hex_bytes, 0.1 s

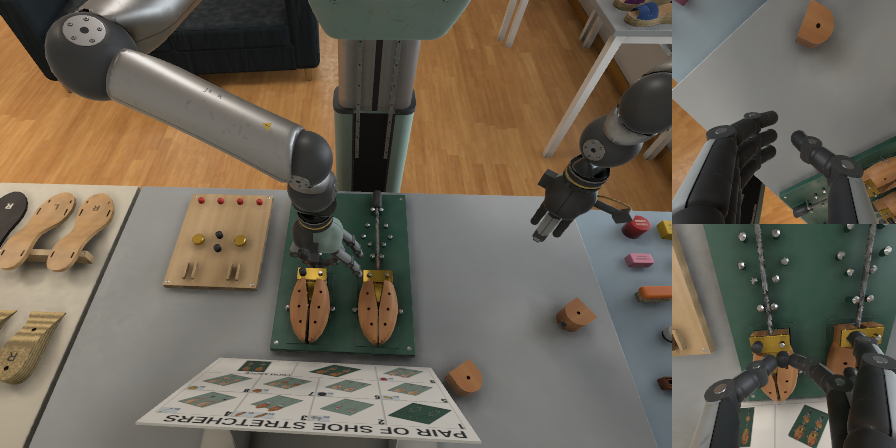R -47 686 382, 0 100 0, 100 0 -6, 11, tips 0 -17 144, 23 78 145, 0 12 146, -23 79 145. L 392 639 420, 0 100 0, -68 0 -74, 15, tips 0 17 145, 23 -16 147, 0 -15 147, -23 -15 147. Base. Camera 775, -2 82 57, 100 2 0

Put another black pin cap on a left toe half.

7FE7FE819800800800FFF8008008008008008008008008008008008007FB8027FE800800800E21800800800800800800800800800800800800800800800
